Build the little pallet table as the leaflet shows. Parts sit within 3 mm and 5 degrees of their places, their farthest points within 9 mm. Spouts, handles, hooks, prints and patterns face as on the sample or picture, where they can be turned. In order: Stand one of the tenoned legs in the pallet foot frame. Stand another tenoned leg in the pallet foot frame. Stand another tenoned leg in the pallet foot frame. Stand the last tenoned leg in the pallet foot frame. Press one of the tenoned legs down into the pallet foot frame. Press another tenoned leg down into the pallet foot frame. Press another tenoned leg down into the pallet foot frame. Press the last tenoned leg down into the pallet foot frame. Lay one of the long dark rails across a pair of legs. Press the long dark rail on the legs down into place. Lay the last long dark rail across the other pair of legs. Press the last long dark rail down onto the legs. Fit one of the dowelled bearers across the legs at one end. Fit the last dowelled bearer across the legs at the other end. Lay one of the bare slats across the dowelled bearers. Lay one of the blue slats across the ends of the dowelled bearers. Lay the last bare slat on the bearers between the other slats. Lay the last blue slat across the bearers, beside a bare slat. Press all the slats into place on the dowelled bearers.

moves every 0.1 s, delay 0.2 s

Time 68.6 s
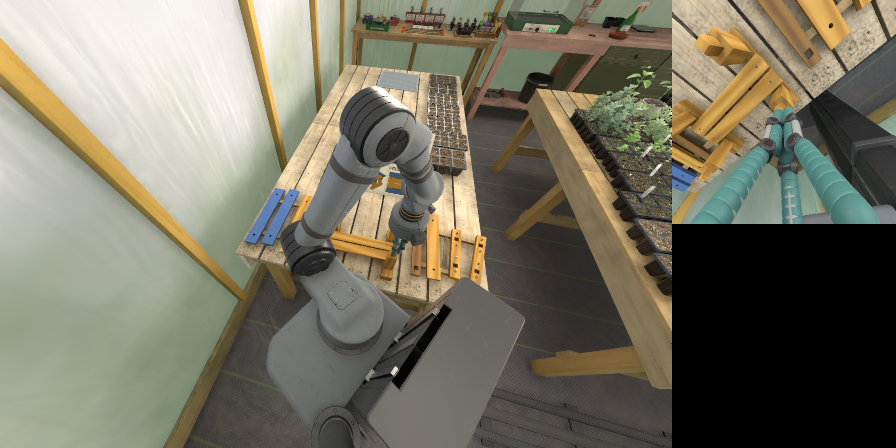C554 R547671339501600499596499474002e513550325

hold
hold
R499500501
R499489501
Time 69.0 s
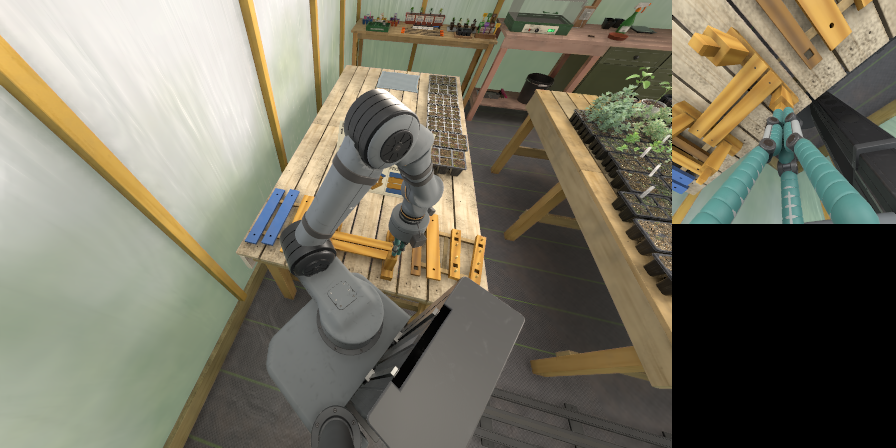C554 R547671340501600500596499474002e514550326

R499483502
R500482503
R503479512
R506477524
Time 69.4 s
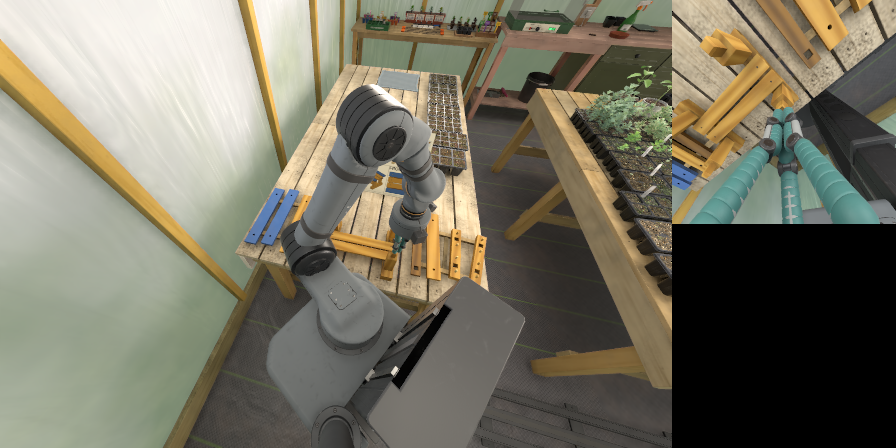C554 R547665340501600499596499474002e510548324

R509481536
R511489543
R512498546
R512506544
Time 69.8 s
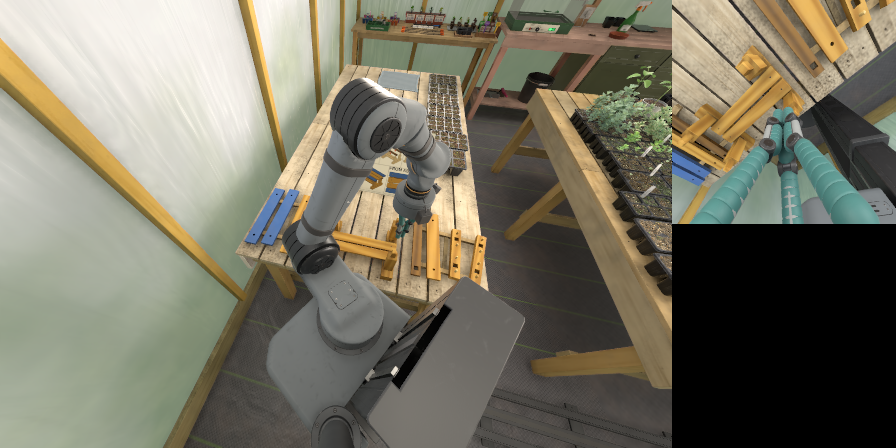C554 R551657354501600498596499474002e510548330

R509512536
R506514525
R503513512502500500500
R501511503
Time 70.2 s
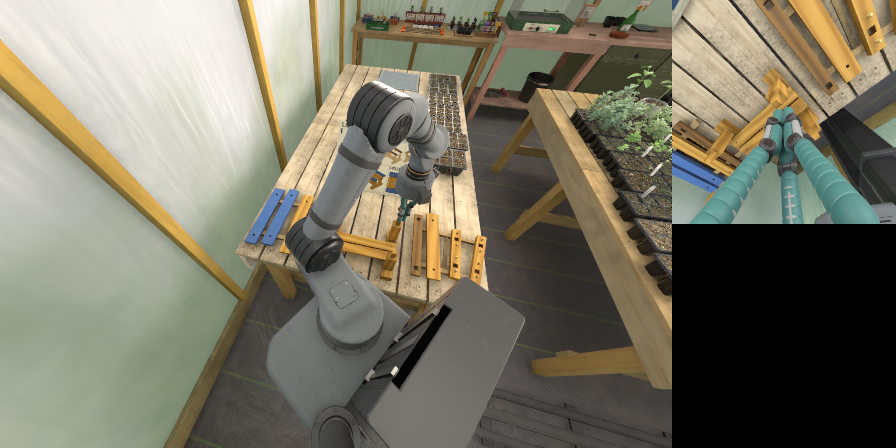C554 R555661369500600498596499474002e516554339

R501512500
R500514500
R500516500
R499521499
